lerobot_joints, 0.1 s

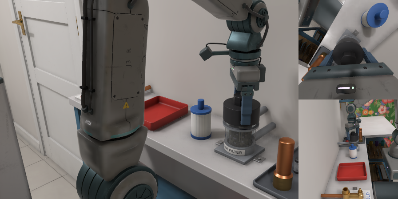R joints 2 2 2 118 0 61 -134, 433 0 113, 0 0 -100, 72 70 0, 86. Torso joints 385. Camera -192 -406 449, 59 71 -38, 75 -66 -6
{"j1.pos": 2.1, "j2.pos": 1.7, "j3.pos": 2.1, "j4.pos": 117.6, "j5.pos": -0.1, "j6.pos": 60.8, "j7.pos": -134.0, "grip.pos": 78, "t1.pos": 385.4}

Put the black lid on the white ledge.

{"j1.pos": 2.4, "j2.pos": 1.4, "j3.pos": 2.5, "j4.pos": 117.4, "j5.pos": -0.1, "j6.pos": 61.3, "j7.pos": -153.4, "grip.pos": 68, "t1.pos": 385.5}
